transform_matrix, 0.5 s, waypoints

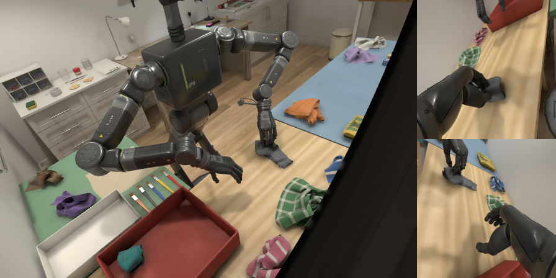R 374 -190 918, 4 4 -100, 57 82 5, 59, tips 15 10 124, 21 84 125, 4 84 125, -13 85 122, -27 87 110. L 315 113 852, 11 -11 -99, -68 71 -16, 2, tips 16 -42 122, 21 -60 125, 4 -59 124, -13 -55 122, -28 -57 109. Base. Camera 843 -561 1619, -63 44 -64, 68 72 -17
right matrix: -0.817 0.575 0.036 0.374 0.576 0.816 0.042 -0.190 -0.005 0.054 -0.999 0.918; gripper: 0.059; thumb: 0.015 0.010 0.124; index: 0.021 0.084 0.125; middle: 0.004 0.084 0.125; ring: -0.013 0.085 0.122; little: -0.027 0.087 0.110
left matrix: -0.722 -0.683 0.111 0.315 -0.692 0.714 -0.111 0.113 -0.004 -0.157 -0.988 0.852; gripper: 0.002; thumb: 0.016 -0.042 0.122; index: 0.021 -0.060 0.125; middle: 0.004 -0.059 0.124; ring: -0.013 -0.055 0.122; little: -0.028 -0.057 0.109
base: 0.000 0.000 0.000

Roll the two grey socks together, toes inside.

left matrix: -0.740 -0.663 0.115 0.304 -0.673 0.730 -0.123 0.121 -0.002 -0.168 -0.986 0.832; gripper: 0.000; thumb: 0.017 -0.049 0.119; index: 0.021 -0.054 0.123; middle: 0.004 -0.057 0.124
